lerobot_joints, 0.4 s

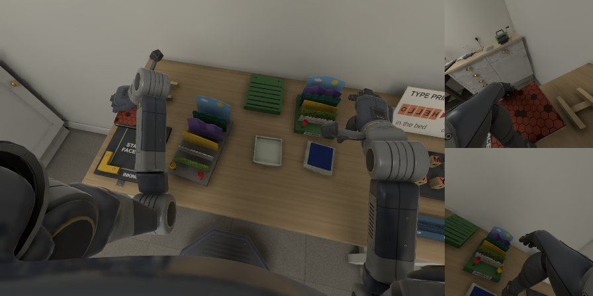R joints 83 18 -85 125 1 -66 21, 491 -239 193, 42 -3 -91, 90 -13 42, 96, tips 15 -12 123, 21 106 124, 4 106 125, -13 107 122, -28 104 102. L joints -9 19 19 95 -44 -88 76, 489 380 94, 27 8 -96, 2 -100 -7, 96, tips 16 18 119, 21 -108 122, 4 -108 124, -12 -107 121, -28 -107 100. Torso joints 694. Base. Head 12 62. Camera 97 14 656, 46 10 -88, 21 -98 0
{"right_j1.pos": 83.1, "right_j2.pos": 17.6, "right_j3.pos": -85.4, "right_j4.pos": 125.1, "right_j5.pos": 0.9, "right_j6.pos": -65.7, "right_j7.pos": 21.2, "right_grip.pos": 100, "right_thumb_x.pos": 14.9, "right_thumb_y.pos": -12.0, "right_thumb_z.pos": 123.1, "right_index_x.pos": 21.1, "right_index_y.pos": 105.6, "right_index_z.pos": 124.2, "right_middle_x.pos": 3.9, "right_middle_y.pos": 106.3, "right_middle_z.pos": 125.3, "right_ring_x.pos": -12.6, "right_ring_y.pos": 106.7, "right_ring_z.pos": 121.6, "right_little_x.pos": -28.2, "right_little_y.pos": 104.4, "right_little_z.pos": 102.2, "left_j1.pos": -8.7, "left_j2.pos": 18.9, "left_j3.pos": 19.4, "left_j4.pos": 95.5, "left_j5.pos": -43.8, "left_j6.pos": -88.3, "left_j7.pos": 76.1, "left_grip.pos": 100, "left_thumb_x.pos": 16.2, "left_thumb_y.pos": 17.6, "left_thumb_z.pos": 119.2, "left_index_x.pos": 21.1, "left_index_y.pos": -108.3, "left_index_z.pos": 122.0, "left_middle_x.pos": 4.2, "left_middle_y.pos": -107.8, "left_middle_z.pos": 123.8, "left_ring_x.pos": -12.2, "left_ring_y.pos": -107.2, "left_ring_z.pos": 121.3, "left_little_x.pos": -27.9, "left_little_y.pos": -106.6, "left_little_z.pos": 100.4, "t1.pos": 694.4, "forward.pos": 0.0, "left.pos": 0.0, "turn_left.pos": 0.0, "pan.pos": 12.0, "tilt.pos": 62.0}

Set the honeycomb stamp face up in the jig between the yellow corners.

{"right_j1.pos": 83.1, "right_j2.pos": 17.6, "right_j3.pos": -85.5, "right_j4.pos": 125.0, "right_j5.pos": 0.9, "right_j6.pos": -65.6, "right_j7.pos": 21.2, "right_grip.pos": 100, "right_thumb_x.pos": 14.9, "right_thumb_y.pos": -12.0, "right_thumb_z.pos": 123.1, "right_index_x.pos": 21.1, "right_index_y.pos": 105.6, "right_index_z.pos": 124.3, "right_middle_x.pos": 3.9, "right_middle_y.pos": 106.3, "right_middle_z.pos": 125.3, "right_ring_x.pos": -12.6, "right_ring_y.pos": 106.7, "right_ring_z.pos": 121.6, "right_little_x.pos": -28.2, "right_little_y.pos": 104.3, "right_little_z.pos": 102.2, "left_j1.pos": -9.5, "left_j2.pos": 2.9, "left_j3.pos": 20.7, "left_j4.pos": 110.3, "left_j5.pos": -37.1, "left_j6.pos": -92.2, "left_j7.pos": 73.5, "left_grip.pos": 100, "left_thumb_x.pos": 13.1, "left_thumb_y.pos": 9.7, "left_thumb_z.pos": 121.2, "left_index_x.pos": 21.0, "left_index_y.pos": -97.8, "left_index_z.pos": 125.0, "left_middle_x.pos": 4.7, "left_middle_y.pos": -101.8, "left_middle_z.pos": 124.8, "left_ring_x.pos": -12.0, "left_ring_y.pos": -102.3, "left_ring_z.pos": 122.5, "left_little_x.pos": -27.9, "left_little_y.pos": -106.6, "left_little_z.pos": 100.3, "t1.pos": 694.5, "forward.pos": -0.2, "left.pos": 0.0, "turn_left.pos": 0.0, "pan.pos": 12.0, "tilt.pos": 61.9}
